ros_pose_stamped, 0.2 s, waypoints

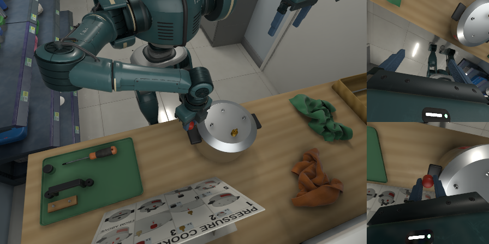R 428 -128 997, -1 -1 -100, -17 98 -1, 27. L 353 267 1209, 0 0 -100, 0 -100 0, 110. Base. Camera 677 -347 1552, -41 31 -86, 51 86 7
right_pose: {position: {x: 0.4279, y: -0.1276, z: 0.9971}, orientation: {x: 0.087, y: -0.996, z: 0.006, w: 0.005}}
right_gripper: {position: 0.0270}
left_pose: {position: {x: 0.3532, y: 0.2668, z: 1.2090}, orientation: {x: -1.000, y: -0.001, z: 0.000, w: 0.000}}
left_gripper: {position: 0.1100}
base: {forward: 0.0000, left: 0.0000, turn_left: 0.000}

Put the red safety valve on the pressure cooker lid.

right_pose: {position: {x: 0.4251, y: -0.0266, z: 1.0217}, orientation: {x: 0.314, y: -0.949, z: 0.005, w: 0.001}}
right_gripper: {position: 0.0000}
left_pose: {position: {x: 0.3533, y: 0.2667, z: 1.2088}, orientation: {x: -1.000, y: -0.001, z: 0.000, w: 0.000}}
base: {forward: 0.0002, left: 0.0003, turn_left: 0.000}
